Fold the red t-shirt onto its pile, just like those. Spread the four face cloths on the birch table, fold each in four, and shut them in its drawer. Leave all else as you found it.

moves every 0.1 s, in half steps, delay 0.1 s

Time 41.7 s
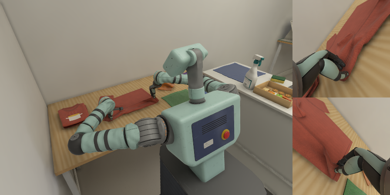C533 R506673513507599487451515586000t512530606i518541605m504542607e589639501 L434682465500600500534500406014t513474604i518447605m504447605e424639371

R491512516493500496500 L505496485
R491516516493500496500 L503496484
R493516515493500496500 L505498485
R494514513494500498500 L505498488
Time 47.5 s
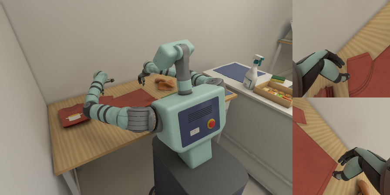C533 R485665548499600500444500583029t513518604i518560605m503560605e571636516 L410664517500600501556501417028t513481604i518441605m504441606e424634424

hold
hold
hold
hold
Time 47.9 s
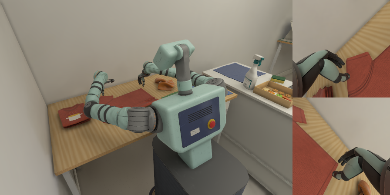C533 R484666549500600499444500583029t513518604i518560605m503560605e571636516 L410666518500600500557500418028t513481604i518441605m504441606e425634425

hold
L502498501
R498502506 L498500509
R495504512 L493502515
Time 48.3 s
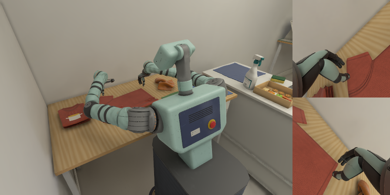C533 R484666549500600500444500583029t513518604i518560605m503560605e570636516 L410666518500600500557500418028t513481604i518441605m504441606e425634426

R493508515 L490506521
R491512516 L490510523
R491516516 L489512525
R493516518 L489514525
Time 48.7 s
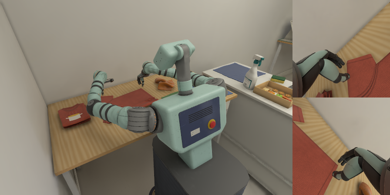C533 R483668552500600499444500583029t513518604i518560605m503560605e568636515 L408668523500600500557499418028t513481604i518441605m504441606e428634430

R493518515 L489518522
R494522513 L490520521
R495524512 L490522521
R496524507 L491524516
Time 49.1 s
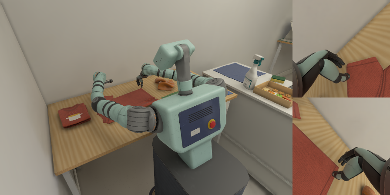C533 R480673556500600499444500583029t513518604i518560605m503560605e565638513 L405672529500600500557499418028t513481604i518441605m504441606e433634436

R499524504 L495524512
R502522501 L498524506
R501518498 L501522498
R501514498 L504518495
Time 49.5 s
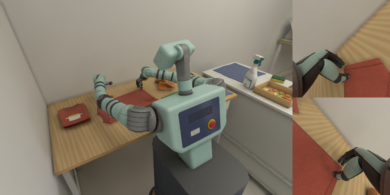C533 R480679558500600499444500583029t513518604i518560605m503560605e563640512 L402679532500600500557500418028t513481604i518441605m504441606e438634442

R503506497 L504508495
hold
hold
hold
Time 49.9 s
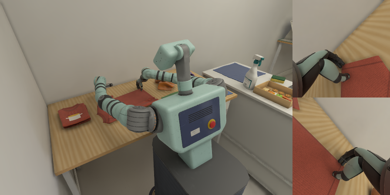C533 R479682558500600500444500583029t513518604i518560605m503560605e563641512 L402682532500600500557500418028t513481604i518441605m504441606e439635442

hold
L505496494
hold
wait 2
R503498497 L505496494
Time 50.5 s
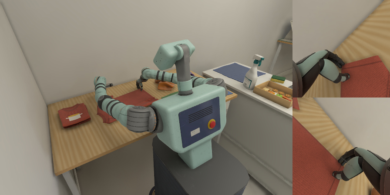C533 R479682558500600500444500583029t513518604i518560605m503560605e563641512 L403682532500600500557500418028t513481604i518441605m504441606e439636442

R501500498 L505498494
R501502498 L502498494
R503502497 L502498494
L504498495
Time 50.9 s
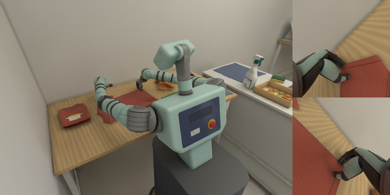C533 R479683558500600500444500583029t513518604i518560605m503560605e563641512 L402682532500600500557500418028t513481604i518441605m504441606e438636442

R504502498t500501500 L504500495
hold
hold
Rm500499500
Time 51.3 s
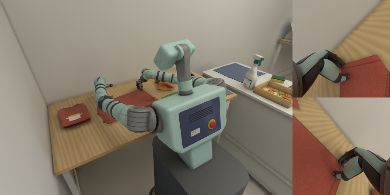C533 R479683558500600500444500583028t513519604i518560605m503560605e563642512 L403683532500600500557500418027t513481604i518441605m504441605e439636442

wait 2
R503502497t500504500i500495500m500495500 L504498495502502501500t500495500i500504500m500505499
R504502495 L505500494503502503500m500505500
R505502494 L507500492503500503500i500504500m500505500
R505502494t500504500i500495500m500495500 L505502491503500503500t500496500i500504500m500505500
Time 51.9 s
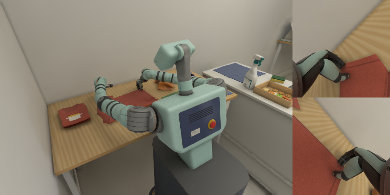C533 R480683557500600500444500583023t513521604i518557605m503556605e563642512 L403683532499600501556502417022t513478604i518443605m504444605e438637440

R504502495t500503500i500495500 L504502493504500501500t500496500i500504500m500505500
R504502495t500503500i500495500m500496500 L504502493i500504500m500505500
R505504494t500503500i500495500m500495500 L504504493t500497500i500505500m500505500
R505504494t500503500i500495500 L505504494t500497500i500505500m500505500
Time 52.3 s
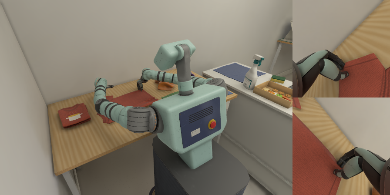C533 R480683556500600500444500583014t513525604i518552605m503552605e564642512 L404683531498600504556504417013t513474604i518447605m504449605e435639437

R505502494t500502500i500495500m500496500 L505502494t500497500i500505500m500505500
R505504494t500502501i500494500m500495501 L504502493t500497501i500505500m500505500
Rt499502501i500494500m500495500 Lt500497501i500505500m500505500
R504504495t500503501i500494499m500495500 Lt500497501i500506500m500506500
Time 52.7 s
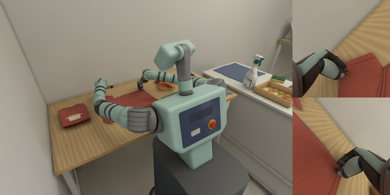C533 R481683555499600500444500583005t513529604i518547606m503547605e566643512 L404683530498600504556504417004t512470604i518452606m504455606e434640436

R503504497t500504500i500493498m500494500 Lt500495500i500506499m500506499
Rt500505500 Lt500494499i500507498m500505499
R501502498i500498500m500495500 Lt500493499
Rt501515495i499490496m501495497 Lt502484494i499510496m501506496
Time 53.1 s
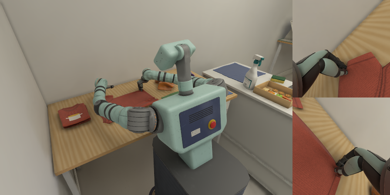C533 R481683555499600500444500583000t513530605i518543606m503541606e566643512 L404682530498600504556504417000t512468605i518456606m503458606e434640436

Rt503528487i497480491m501490494 Lt503472487i497518492m501511494
Rt505537479i496475486m502487492 Lt505463478i496524486m501515491
Rm501487492 Lt505464479i496524487
R501504498 Lt505463479
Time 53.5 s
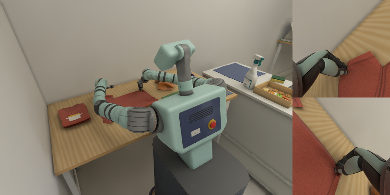C533 R481683555500600500444500583000t513531605i518541605m505540606e566643512 L404682530498600504556504417000t512467605i519458606m504459606e434640436

Lt505464479i496524486
hold
R501500498 L501498496
R501496498 L504488493500500503500
R503492497 L506478490
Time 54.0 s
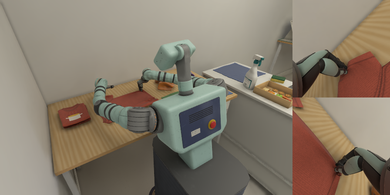C533 R481683555500600500444500583000t513532605i518542605m503539605e566643512 L404682530498600504556504417000t512467605i518458605m504460606e434640436

R505488494501500498500 L509468487502498501500
R505484494 L510462482i497521488
R505482494502500501500 L513462479502500501500
R505482491503500503500 L515462476503500503500
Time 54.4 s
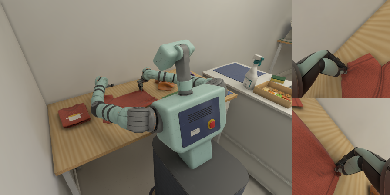C533 R481681555501600500444500583000t513532605i518542605m503538605e566642513 L406677527496600504557506418000t512466605i518460605m504460606e430639432

R505484491505500504500 L519462474503500503500i497521487
R507484492505498504500 L521464473503500503500
R508484491507500504500 L522464469504500501500m501514492
R509486489509500505500 L524464466506500502500i497517489
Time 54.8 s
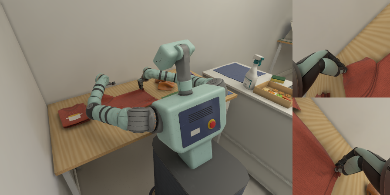C533 R482678553498600503443496582000t513532605i518542605m503538605e569642514 L409669522494600507557509418000t512463604i517464603m504460606e426638425

R509486487506500505500 L526464464505500504500
R510484488506500505500 L526466461503500503500
R512484486506500505500 L527470460503500503500
R512486484505500504500 L528474461505500504500
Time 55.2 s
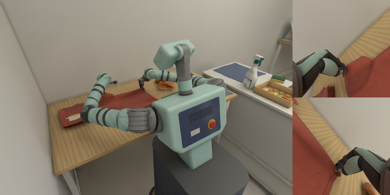C533 R484675551494599509444489582000t513532605i518542605m503538605e573643515 L414662514492599511556514419000t511463604i518464603m503460606e421637417

R513488482506500502500 L528482461503502503500
R513492482507500504500 L528490461503502503500
R513494485506500505500 L528496461503500503500
R512498486505500504500 L527498463504500501500e491496474
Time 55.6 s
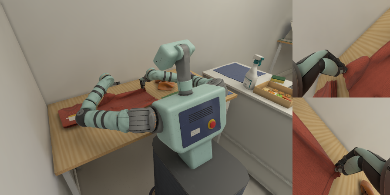C533 R486673548491599514444483581000t513532605i518542605m503538605e577644515 L420658506489598515555518419000t511463604i518464603m503460606e418636410

R509500487505500504500 L526500464504500501500
R510502485503500503500 L524502466503500503500
R510502488503500503500 L522502469503500503500
R509502489503500503500 L522502471
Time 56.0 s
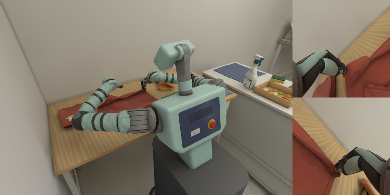C533 R488673545488598517445479581000t513532605i518542605m503538605e580646515 L425659498487597518555522420000t511463604i518464603m503460606e416636403

R509504489504500501500 L519504474502500501500
R507502492504500501500 L516504482
R504500495 L509500489
hold
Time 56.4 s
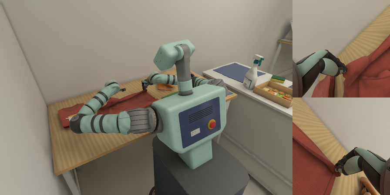C533 R489674543487597520445476580000t513532605i518542605m503538605e582648515 L429660493486597520555524420000t511463604i518464603m503460606e415636399

hold
hold
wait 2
L500498503
hold
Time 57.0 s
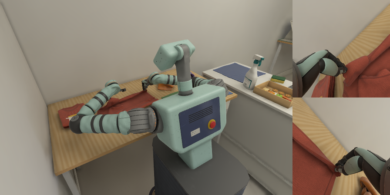C533 R489674543487597520445476580000t513532605i518542605m503538605e583648515 L429660493486597520555524420000t511463604i518464603m503460606e415636399

hold
hold
R503498497 L509500489502500501500
R504500495502500501500 L517506477
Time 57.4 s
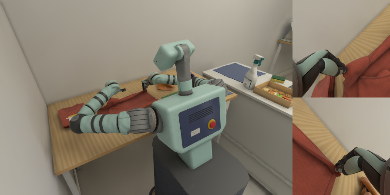C533 R489674543487597520445476580000t513532605i518542605m503538605e582648515 L429660493486597520555524420000t511463604i518464603m503460606e415636399

R505504494 L522510469502500501500
R507506492500500503500 L526514467502500501500
R507506492 L526520467502500501500
R504506495502500501500 L526524467
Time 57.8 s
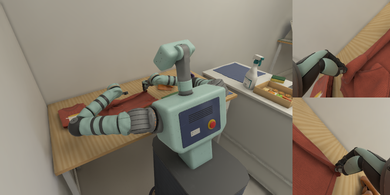C533 R490676542486597521445475580000t513532605i518542605m503538605e584650514 L433663487485597521555526420000t511463604i518464603m503460606e415637395

R504508495i496476486 L523528470
R504508495 L522532471
R503508497 L519534474
R503506497e500498500 L517534477
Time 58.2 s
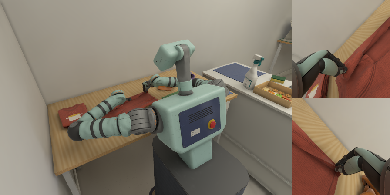C533 R490678542485597521445474580000t513532605i518542605m503538605e584651514 L438670481485596522555526420000t511463604i518464603m503460606e415641391

R503506497 L513530482
R503504497 L510524488
L507514492
R503498500
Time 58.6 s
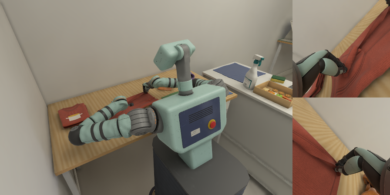C533 R491680541485597521445474580000t513532605i518542605m503538605e585651513 L441677477485596521555526420000t511463604i518464603m503460606e416645388

hold
hold
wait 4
R503496497 L503496497t506468481i497517490
R505496494t503527486i497483491m501495496 L505496494t504477488i498510495m501508495
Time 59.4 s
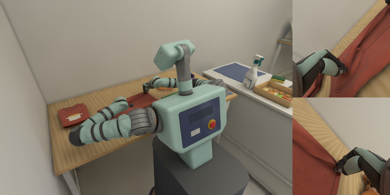C533 R491680541485597521445474580000t513532605i518542605m503538605e585651513 L441678477485597521555526420000t511462604i518464603m503460606e416645388

R507496492t501508496i499502499m500508500 L507496492t502498497i500495500m500494498
R507496492t499491499i500513500m500520502 L507496492t501515501i501482502m500484499
R507496492t499488500i499516501m500517501 L507498492t501519502i500481502
R507496492t500485501i499515499m501515500 L507498492t502521502i500485501m501485500
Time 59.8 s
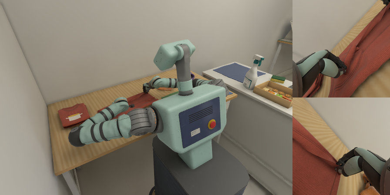C533 R492680540485597521445474580006t513531604i518549605m503550606e586652513 L442678475485597521555526420002t512467603i518454605m503451605e416645387

R507496492t500492500i499507499m501505499 L505496494t501510500i499492500m500493500
R505494491t500497500i500501499 L507496492t500502499m500498500
R508492488m500499500 L508492491
R512488486t500501500 L509488489
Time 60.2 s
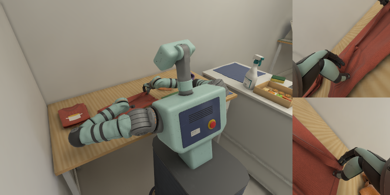C533 R492679538485597521445474580026t513520604i517558605m504559605e586652513 L443678474485597521555526420026t513480604i518443605m503441605e416645386

R512484484 L509484487
R510480485 L509482487
R509476487 L509478489
R508472488 L508476491
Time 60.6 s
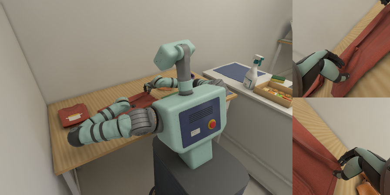C533 R495676535485597521445474580024t513521604i518558605m504558605e588652513 L445675471485597521555526420025t513479604i518442605m503442605e416644386

R508470491 L505474494e495482506
R507470492 L504474495
R505470494 L504476495
R504474495 L503478497
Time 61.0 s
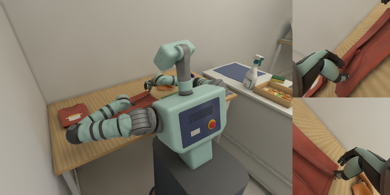C533 R496670534485597521445474580024t513521604i518558605m504558605e588650514 L446670470485597521555526420025t513479604i518442605m503442605e415640386

R503484497 L501486498
hold
hold
hold
hold
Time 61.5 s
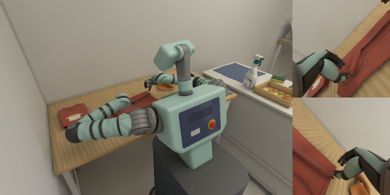C533 R496668533485597521445474580024t513521604i518558605m504558605e588649515 L446668470485597521555526420025t513479604i518442605m503442605e415638387

R497498500498500499500t500504500i500496500m500495500 L498496506498500499500t500497500i500505500m500504500
R495498503497500497500 L493496515495500496500
R493498505495500496500t500504500i500496500 L489496519494500495500m500505500
R492498506493500496500t500503499m500499499e487488502 L487498521495500496500t500497500
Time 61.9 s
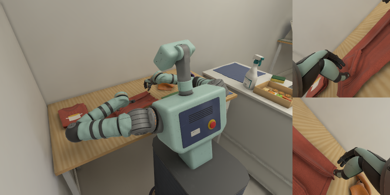C533 R495668534487597520445476580017t513524604i518555605m504554605e587648515 L444668472487597519555523420019t513477604i518446605m503445605e415638388

R490500505493500496500t501513496i500492498m500496498e485488503 L486498522493500496500t500499500i500502499m500501500
R492504506494500495500t500501500i500499500m500499500 L486498522493500496500t501488497i500509497m500503499
R491506508492500493500t501509497i500494498m500496499 L488502524494500495500t500498500i501500500m500500501
R491506508491500495500t499494502i500503501m500502501 L488502526492500493500t501492498i500505499m500503499
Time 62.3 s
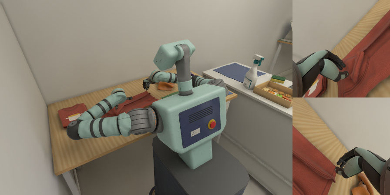C533 R493669536491599514444483581007t513531603i518550604m504551604e584646515 L441668477490599514556517419009t513471603i518452604m503448605e415638391

R489508509491500495500 L485502527491500495500t499504502i500495502m500499501
R489508509491500495500 L485504527491500495500m500499500
R488512511490500494500t500497501 L488508526492496493500i500496501
R487518512488500492500 L488510529491492492500
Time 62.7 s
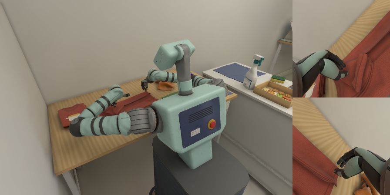C533 R490672538495600507444492582013t513526604i518552605m504553605e580645515 L437670484495600507557508418012t513473604i518448605m503448605e415639396

R489522509491500492500 L491516529490490494500
R496524505495500496500 L495520524493488496500
R504520495 L508522509497492497500
R510514485500500500500 L521520497
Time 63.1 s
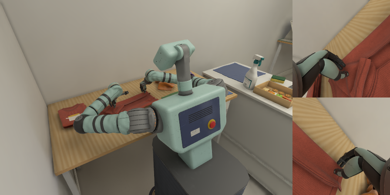C533 R488678539500600501443500582014t513526604i518552605m504553605e575646514 L436675489500600500563500423014t512474605i518448605m503447605e417641404

R515508476 L530512489
R519502472 L535502488
R522498471 L536496486
R522498471 L538496483
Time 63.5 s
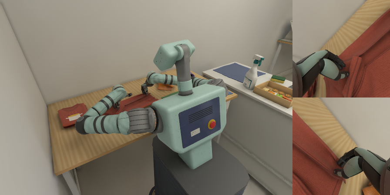C533 R491680534500600501443499582014t513526604i518552605m504553605e578648514 L442678487500600500564500423014t512474605i518448605m503447605e418643405

R520496470 L538496483
R520496470 L538496483
R517496477 L537496485
R512492484 L537496485
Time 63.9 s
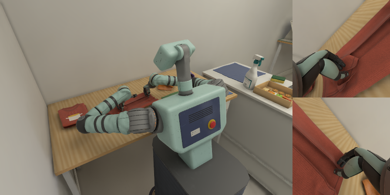C533 R495680528500600501443499582014t513526604i518552605m504553605e582649514 L450678484500600500564500423014t512474605i518448605m503447605e419643406

R508486488 L530496486
R505482491 L523494488
R504478493 L516486490
R502474494 L512480492
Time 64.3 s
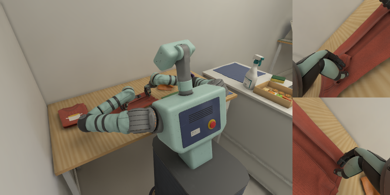C533 R497677526500600501443499582014t513526604i518552605m504553605e583649514 L456677481500600500564500423014t512474605i518448605m503447605e420643409

R503470497 L509474492
R503470497 L508470494
R503472497 L507470495
R503474497 L504472498
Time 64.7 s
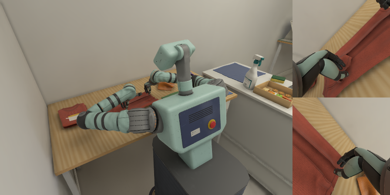C533 R497672526500600501443500582014t513526604i518552605m504553605e583646515 L458672480500600500564500423014t512474605i518448605m503447605e419640410

R501482498 L501482498
hold
hold
R505496497500494500500t500497500i500504500m500503500 L502494504500506500500t500502500i500498500m500498500
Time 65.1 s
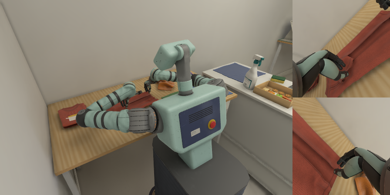C533 R497669526500600501443500582014t513526604i518552605m504553605e582644516 L458669480500600500564500423014t512474605i518448605m503447605e419637411

R508496494500490500500t500491500i500509500m500509500 L505492510500510500500t500508500i500492500m500492500
R509496492500488500500t500491500i500510500m500509500 L505492512500514500500t500510500i500490500m500490500
R511494491500486500500t500493500 L504492514500516500500
R511494491499484502500i500503500 L506490518502516501500
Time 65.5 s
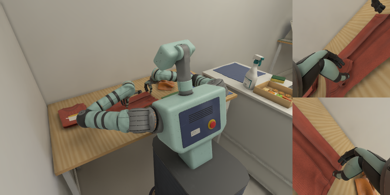C533 R498669524500600501437500578030t513518604i518561605m504561605e584644516 L458668482500600500557500418029t512481605i518440605m503440605e419638411

R512496492499484502500 L507490519502518501500
R512496492500482500500 L509492521500520500500
R511494491500482500500 L507492522500520500500
R511496491500480500500 L509492523500522500500
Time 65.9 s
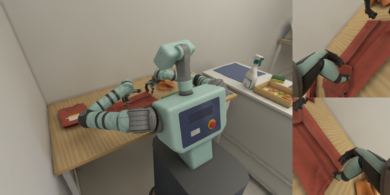C533 R500668523500600500427499569033t513516604i518562605m504562605e589645516 L459667487500600500544500410034t512484605i518437605m503437605e420640413

R512496489500478500500 L512492526500522500500
R512496489500478500500 L515492529501522498500
R511496491498478499500 L514492530503524500500
R511496491498478499500 L515494532502526501500
